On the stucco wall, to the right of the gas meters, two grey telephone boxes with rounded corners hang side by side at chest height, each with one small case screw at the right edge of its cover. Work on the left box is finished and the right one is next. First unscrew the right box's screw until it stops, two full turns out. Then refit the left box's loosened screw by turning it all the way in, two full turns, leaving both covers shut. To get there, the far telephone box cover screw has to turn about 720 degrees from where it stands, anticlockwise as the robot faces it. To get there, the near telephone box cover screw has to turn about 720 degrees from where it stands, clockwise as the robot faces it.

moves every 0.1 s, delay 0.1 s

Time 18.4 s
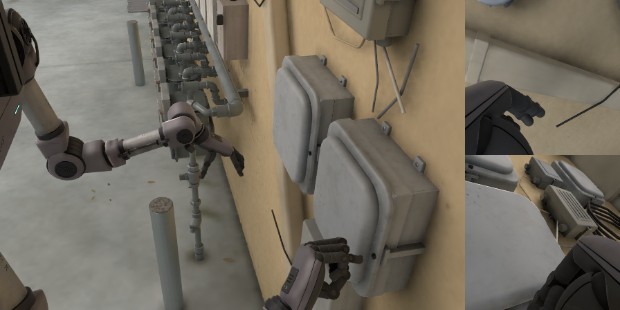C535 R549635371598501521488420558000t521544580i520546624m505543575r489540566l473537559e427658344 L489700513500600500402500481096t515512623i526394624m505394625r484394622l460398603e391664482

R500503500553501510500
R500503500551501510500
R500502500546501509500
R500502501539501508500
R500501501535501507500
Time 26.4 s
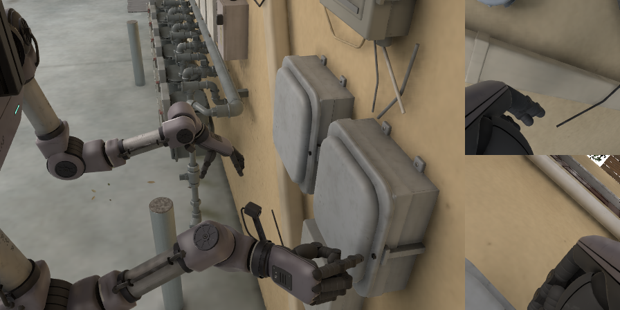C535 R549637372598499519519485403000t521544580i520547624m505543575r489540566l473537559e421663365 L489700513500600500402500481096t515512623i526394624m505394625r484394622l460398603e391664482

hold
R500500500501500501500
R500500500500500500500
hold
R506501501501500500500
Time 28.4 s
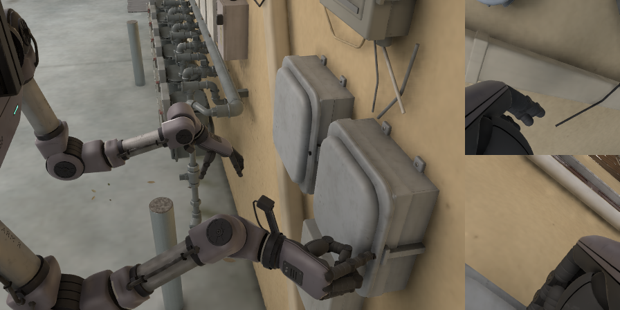C535 R554637373598499519519498402000t521544580i520544623m505543575r489540566l473537559e427661366 L489700513500600500402500481096t515512623i526394624m505394625r484394622l460398603e391664482

R507500502469500495500
R507500501458500492500i500504501
R507501502456500492500
R507501502461500494500i500506502
R507501502465500495500i500502501
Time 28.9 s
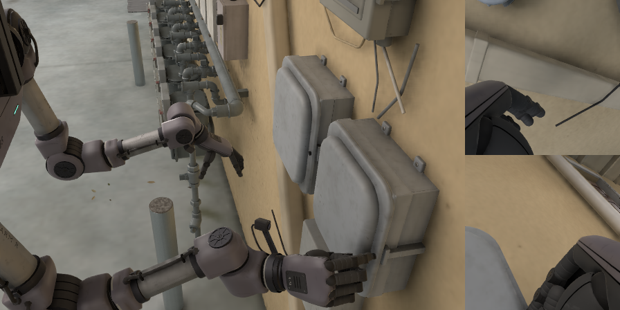C535 R554637372598499520515439422000t521544580i520545623m505543575r489540566l473537559e424662367 L489700513500600500402500481096t515512623i526394624m505394625r484394622l460398603e391664482

R508501501465500494500i500505502
R508501501466500494500i500499500
R507501501465501494500i500502501
R508500501460501493500i500496499
R508500501454500493500i500499500
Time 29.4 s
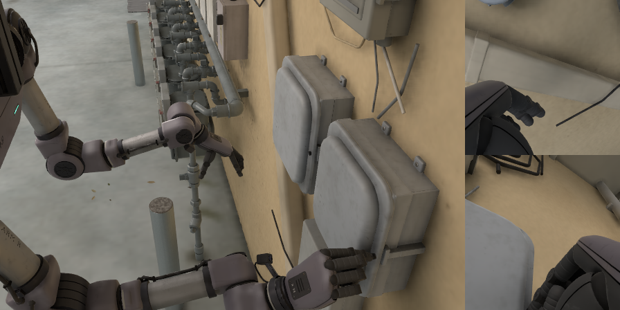C535 R554636372598499520504404473000t521544580i520545623m505543575r489540566l473537559e426661367 L489700513500600500402500481096t515512623i526394624m505394625r484394622l460398603e391664482

R508500501450500492500i500498499
R508501500450500492500i500496498
R508501500450500491500
R507501500450501491500
R507501500450501491500i500496498
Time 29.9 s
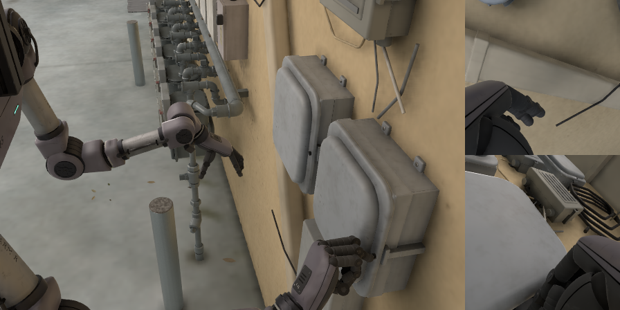C535 R554634372598499521487419557000t521544580i520543622m505543575r489540566l473537559e432658350 L489700513500600500402500481096t515512623i526394624m505394625r484394622l460398603e391664482

R508501500452501491500i500495498
R508501500461501493500i499494497
R507501499470501495500i499492496
R505501498487501498500
R501501497501501500500
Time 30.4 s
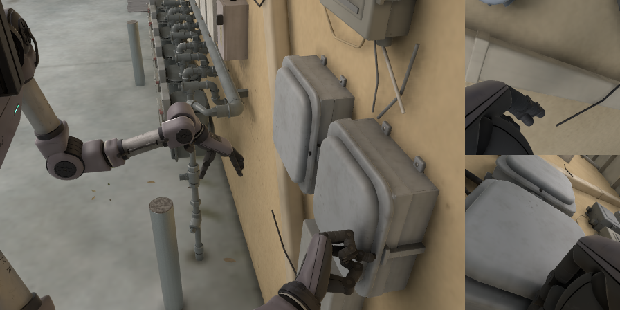C535 R554634373598501521480474595000t521544580i520543623m505543575r489540566l473537559e435652336 L489700513500600500402500481096t515512623i526394624m505394625r484394622l460398603e391664482

R497501496506501500500
R493501496506501501500
R490501496513501503500i499490495
R490501497523500504500i500499500
R493501500536500506500i501507504
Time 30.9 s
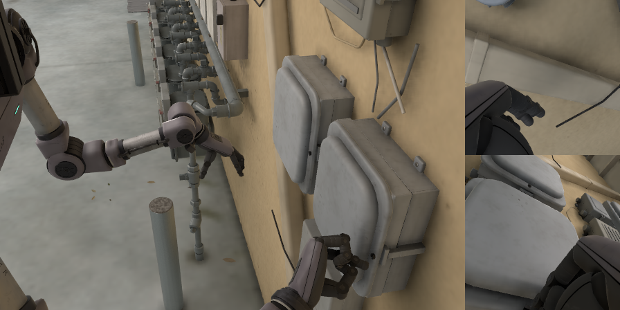C535 R551635371598501520482458589000t521544580i520537620m505543575r489540566l473537559e432654336 L489700513500600500402500481096t515512623i526394624m505394625r484394622l460398603e391664482

R496501499546501508500i501507503
R498502499551501510500
R499503499552501510500
R499503500553501509500i500502501
R500503500552501509500i500504502
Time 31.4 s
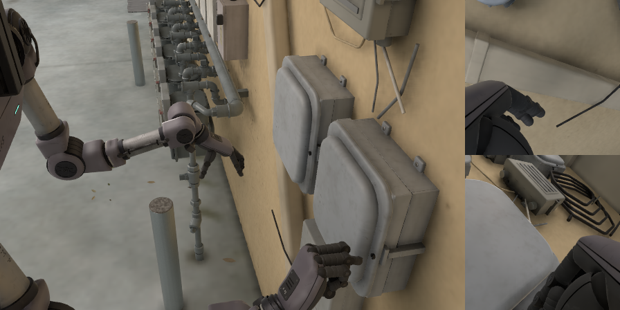C535 R549635370598500521495403525000t521543580i520544623m505543575r489540566l473537559e425661351 L489700513500600500402500481096t515512623i526394624m505394625r484394622l460398603e391664482

R500502501545501509500i500502501
R500502501538501508500i500502501
R500502501534500507500
R500501501533500506500i500501500
R500500502532500506500
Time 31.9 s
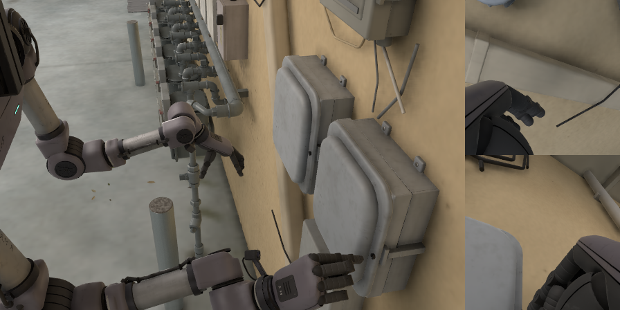C535 R549636371598500520510413452000t521544580i520547624m505543575r489540566l473537559e420663366 L489700513500600500402500481096t515512623i526394624m505394625r484394622l460398603e391664482

R500501502532500506500
R500502502535500507500
R500502502540500508500i500502501
R500501502545499509500
R500501502549499510500
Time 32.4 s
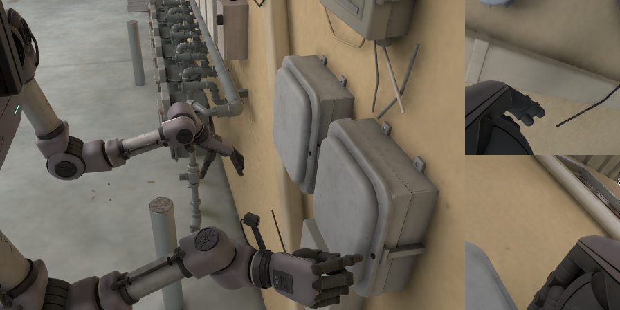C535 R549637371598499519517463409000t521544580i520546624m505543575r489540566l473537559e419663366 L489700513500600500402500481096t515512623i526394624m505394625r484394622l460398603e391664482

R500500503547499510500
R500500503537499508500
R500500502526499505500
R500500501513499502500
hold
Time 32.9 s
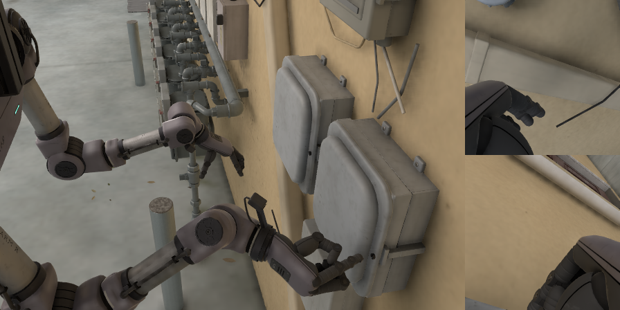C535 R549637372598499520519530406000t521544580i520547625m505543575r489540566l473537559e425661362 L489700513500600500402500481096t515512623i526394624m505394625r484394622l460398603e391664482

hold
R507501501500500501500
R514501502
R513500502
R507500502
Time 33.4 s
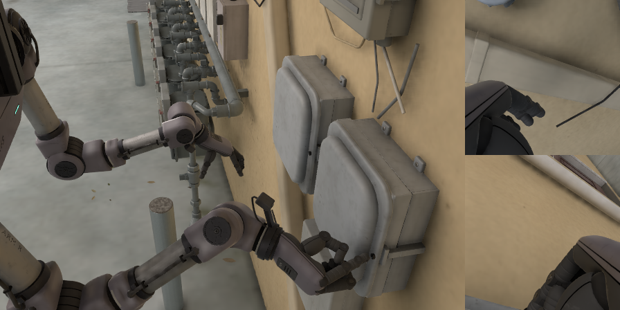C535 R552637373598500520519531407000t521544580i520547625m505543575r489540566l473537559e428660362 L489700513500600500402500481096t515512623i526394624m505394625r484394622l460398603e391664482

R503500502
R502499503
R502499504
R502499504
R502499504
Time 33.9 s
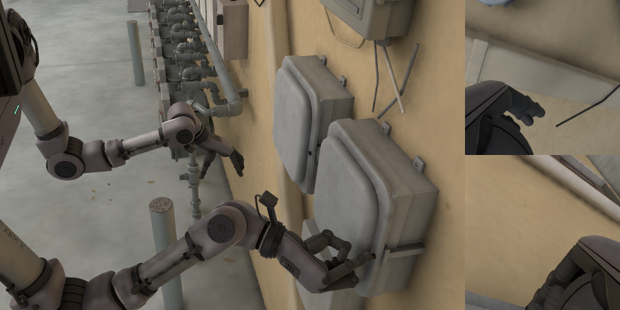C535 R553637374598500520519531407000t521544580i520547625m505543575r489540566l473537559e430660363 L489700513500600500402500481096t515512623i526394624m505394625r484394622l460398603e391664482

R501499503499500500500
R503499502
R505500501
R507500500i500498499
R509500499499500500500i500498499
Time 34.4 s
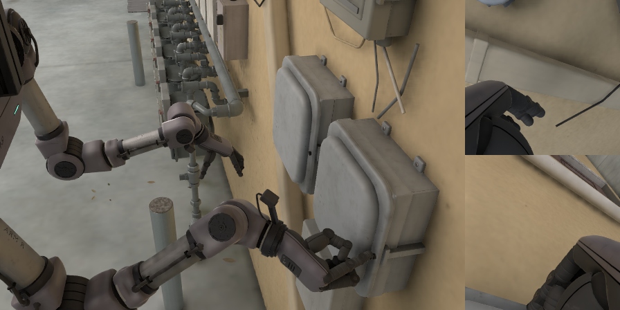C535 R553637374598500519518530406000t521544580i520547625m505543575r489540566l473537559e430660364 L489700513500600500402500481096t515512623i526394624m505394625r484394622l460398603e391664482

R508500500490499498500
R507500502479499496500
R507500502466500494500i500503501
R507500502456500492500
R507500502451499491500
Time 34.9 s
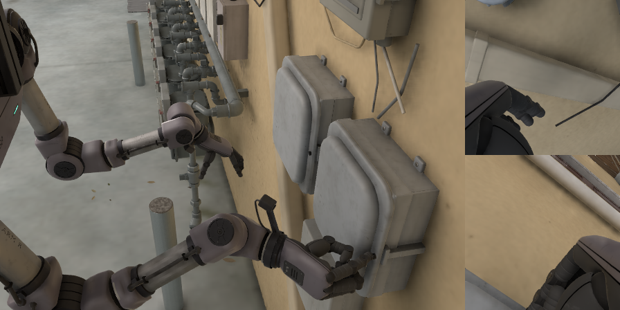C535 R554637373598500519519494402000t521544580i520543623m505543575r489540566l473537559e428661365 L489700513500600500402500481096t515512623i526394624m505394625r484394622l460398603e391664482

R507500502453499491500i500504502
R507501502457500492500i500505502
R507501502463501494500i500504502
R507501501466501495500
R508501501466500495500i500504501
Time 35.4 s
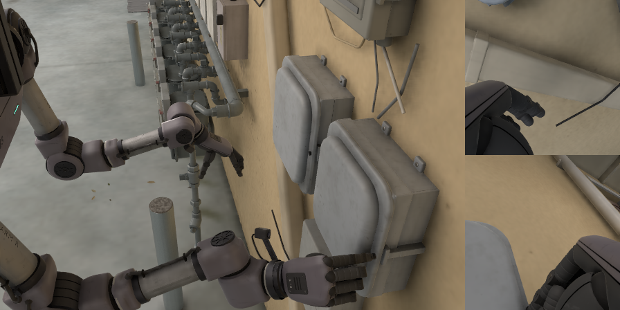C535 R554637372598499519512426434000t521544580i520544623m505543575r489540566l473537559e424662368 L489700513500600500402500481096t515512623i526394624m505394625r484394622l460398603e391664482

R508501501466500494500
R508500501464500494500
R507499501458500493500i500503501
R507499501453500492500
R507499501450500491500
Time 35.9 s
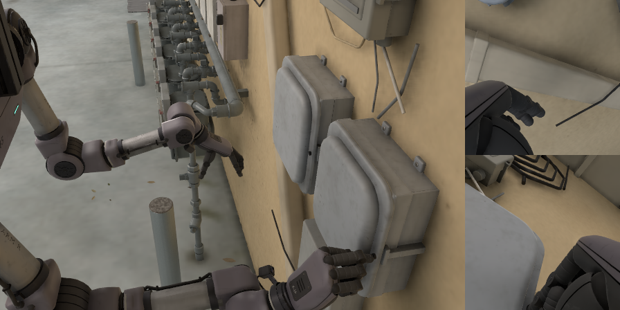C535 R554636372598500519501400495000t521543580i520545623m505543575r489540566l473537559e427661364 L489700513500600500402500481096t515512623i526394624m505394625r484394622l460398603e391664482

R507499501449500491500i500505502
R507499501449500491500
R507499501450500491500
R507499502450500491500i501506502
R507499502450500491500i501507502
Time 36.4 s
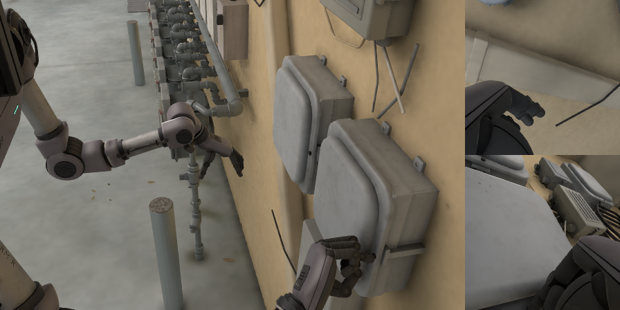C535 R554635372598499520485435574000t521544580i520545624m505543575r489540566l473537559e433656346 L489700513500600500402500481096t515512623i526394624m505394625r484394622l460398603e391664482

R507499502449500490500
R507500502451500491500
R507500501460500493500
R507500500470499495500i501510503
R507500499483494498500i501508503
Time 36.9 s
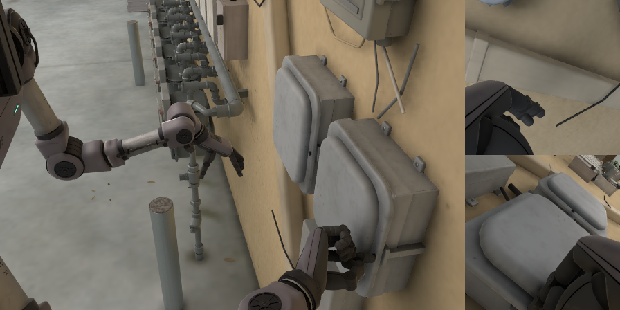C535 R554634373598500520480511597000t521543580i520544623m505543575r489540566l473537559e437649331 L489700513500600500402500481096t515512623i526394624m505394625r484394622l460398603e391664482

R506500498494489501500i501509503
R506501496507483503500i501509503
R506502495516480505500i501509503
R506502495517478505500
R505501496514479503500
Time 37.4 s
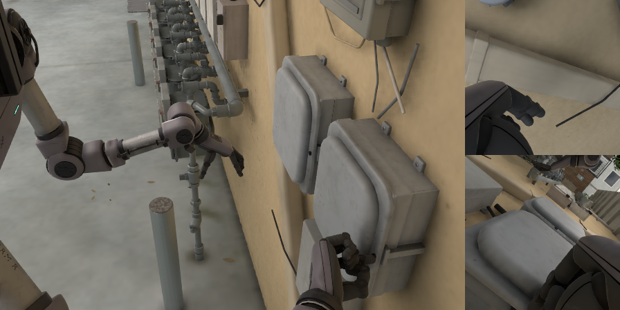C535 R554635371589500546454502589000t521544580i520548625m505543575r489540566l473537559e445644330 L489700513500600500402500481096t515512623i526394624m505394625r484394622l460398603e391664482

R503500498508484501500
R501500500503490500500
R497500501500495499500
R493500500500499500500i500504501
R484501498499508501500i500497499
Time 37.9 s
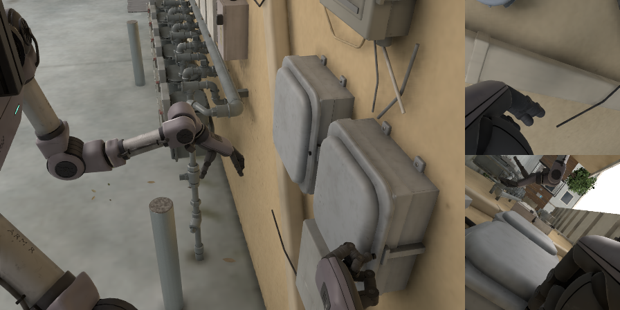C535 R553634371577495563436493577000t521544580i521554627m505543575r489540566l473537559e456636335 L489700513500600500402500480096t515512623i526394624m505394625r484394622l460398603e391664482

R476501498499515501500i499494498
R470501499500518501500
R473500500501517501500i500497499
R483499500501511501500
Ri500499500
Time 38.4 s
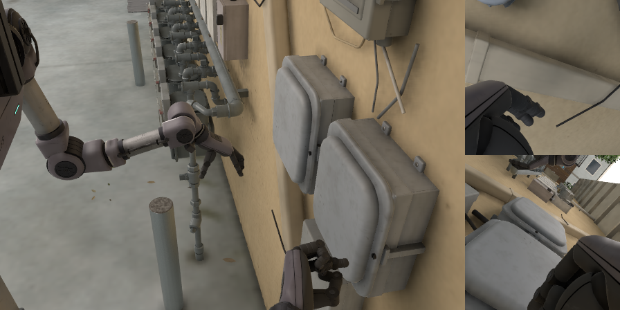C535 R542635369591498541459492591000t521544580i520548625m505543575r489540566l473537559e434648325 L489700513500600500402500481096t515512623i526394624m505394625r484394622l460398603e391664482

hold
R500500500500500499500
hold
hold
hold
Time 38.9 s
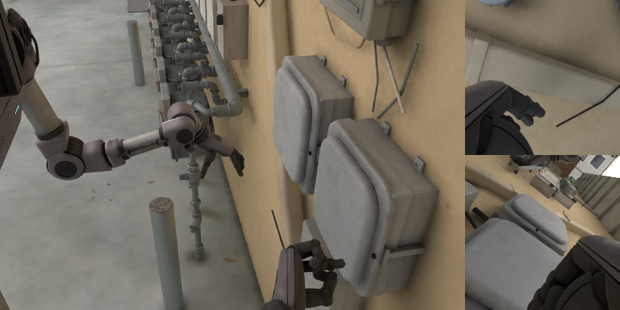C535 R541635369592498540460492591000t521544580i520547625m505543575r489540566l473537559e430649323 L489700513500600500402500481096t515512623i526394624m505394625r484394622l460398603e391664482

B499506500
B499516500
B500528500
B500539500
B500549500
